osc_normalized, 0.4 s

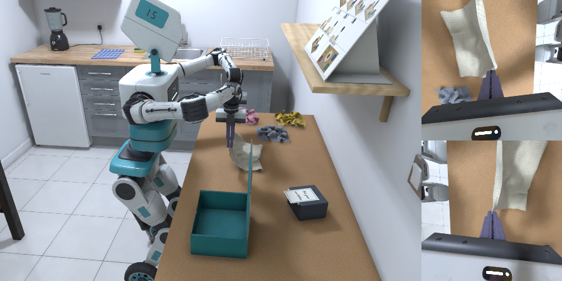R 420 -101 938, 0 0 -100, 100 3 0, 2. L 414 118 939, 0 0 -100, -100 -4 0, 2. Base. Camera 515 -1454 1673, -12 88 -47, 99 14 0

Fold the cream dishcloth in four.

[-0.264, -0.005, -0.228, 0.000, 0.000, 0.000, 1.00, -0.267, -0.009, -0.226, 0.000, 0.000, 0.000, 1.00, 0.000, 0.000, 0.000]
